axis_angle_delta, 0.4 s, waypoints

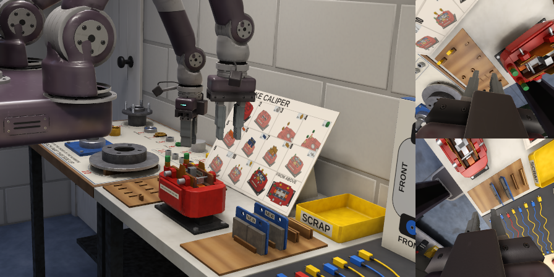R 393 -189 256, -1 0 -100, 94 -34 -1, 28. L 482 120 155, 1 1 -100, -77 -64 -1, 28. Base. Camera -314 -1185 557, 53 81 -25, 84 -54 4

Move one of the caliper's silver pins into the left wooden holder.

right position: 0.0 0.0 0.0; rotation: 0.55 -0.84 0.01 0.1
left position: -6.3 -5.0 3.1; rotation: -0.02 0.00 1.00 24.9
base: 0.0 0.0 0.0
